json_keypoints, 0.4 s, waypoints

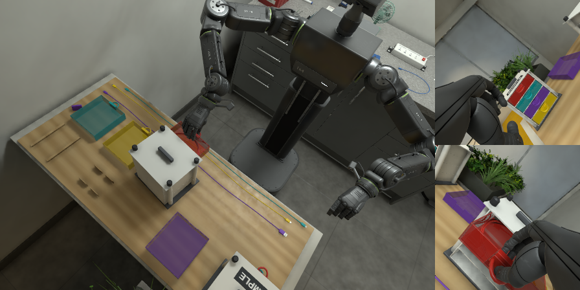R 638 -203 189, 24 4 -97, 97 7 24, 17, tips 13 24 104, 18 54 106, 4 53 105, -10 53 102, -24 52 91. L 601 316 256, 51 -3 -86, -81 32 -49, 15, tips 14 -20 90, 14 -59 91, 5 -37 62, -8 -34 55, -18 -33 50. Base. Camera 1065 98 1010, -47 -22 -85, -61 78 14
{"right": {"points": [610.0, -207.2, 305.4, 620.6, -204.1, 184.5, 656.3, -201.6, 193.3], "thumb": [13.1, 24.2, 104.2], "index": [17.7, 54.5, 105.7], "middle": [3.9, 53.0, 105.4], "ring": [-10.1, 53.0, 102.2], "little": [-23.6, 52.4, 91.4]}, "left": {"points": [539.3, 319.6, 359.3, 586.7, 321.6, 247.6, 615.1, 310.4, 265.0], "thumb": [14.3, -19.9, 90.4], "index": [14.4, -58.6, 91.3], "middle": [5.2, -36.7, 62.3], "ring": [-8.1, -33.8, 55.4], "little": [-17.9, -32.6, 49.7]}, "base": [0.0, 0.0, 0.000]}

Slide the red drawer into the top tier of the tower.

{"right": {"points": [609.7, -206.6, 312.7, 619.4, -203.6, 191.6, 656.8, -201.0, 200.8], "thumb": [12.6, 22.8, 104.4], "index": [18.2, 53.8, 105.0], "middle": [3.6, 53.2, 105.4], "ring": [-10.1, 52.9, 102.2], "little": [-22.8, 55.7, 91.4]}, "left": {"points": [538.9, 319.5, 359.4, 586.4, 321.4, 247.8, 614.8, 310.2, 265.3], "thumb": [14.8, -19.3, 90.5], "index": [14.7, -58.9, 91.4], "middle": [5.2, -36.8, 62.1], "ring": [-8.1, -33.8, 55.1], "little": [-17.7, -32.6, 49.8]}, "base": [0.1, -0.1, 0.000]}
